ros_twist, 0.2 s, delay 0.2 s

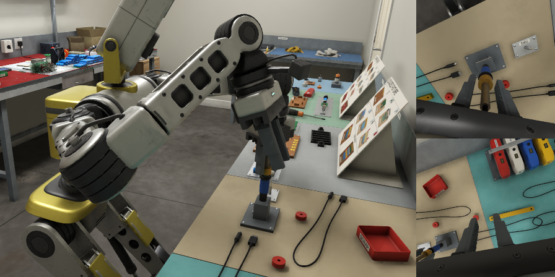R 469 -304 268, 42 -8 -91, -19 -98 -1, 28. L 443 -59 141, 0 0 -100, 66 76 0, 35. Base. Camera 465 -912 517, -18 92 -35, 98 21 5

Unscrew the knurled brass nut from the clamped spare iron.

right_twist: {linear: {x: 0.000, y: 0.000, z: 0.000}, angular: {x: 0.00, y: 0.00, z: 0.00}}
right_gripper: {position: 0.028}
left_twist: {linear: {x: 0.000, y: 0.000, z: 0.000}, angular: {x: -0.01, y: 0.01, z: 1.26}}
left_gripper: {position: 0.000}
cmd_vel: {linear: {x: 0.000, y: 0.000}, angular: {z: 0.00}}
